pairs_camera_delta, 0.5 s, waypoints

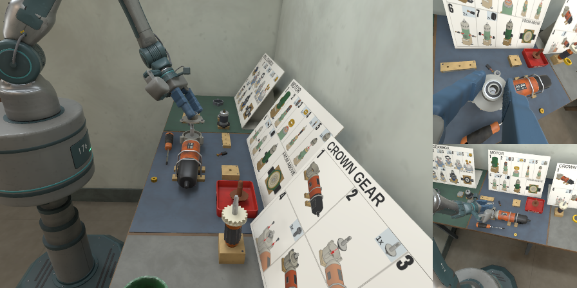R -87 -106 932, 54 84 -1, -47 29 -83, 37. Base. Camera 513, 4 -88 -48

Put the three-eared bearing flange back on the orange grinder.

position x=+0 y=+5 z=-3 rotation rx=-0.1 ry=+0.1 rz=+0.0 grip=-10 | base forward=+0 left=+0 turn_left=+0.0
